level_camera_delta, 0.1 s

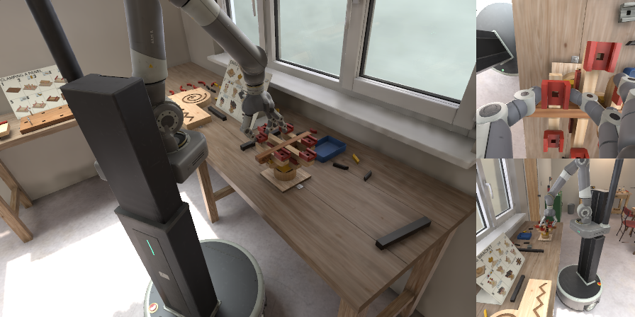R 21 553 913, 1 100 1, 85 -2 53, 36, tips 0 -31 176, 30 95 176, 0 28 178, -30 95 176. Base. Camera 754, -7 58 81, 99 11 0

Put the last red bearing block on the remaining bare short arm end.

R500505500500500498486t500518494i500500500m500472489r500500500
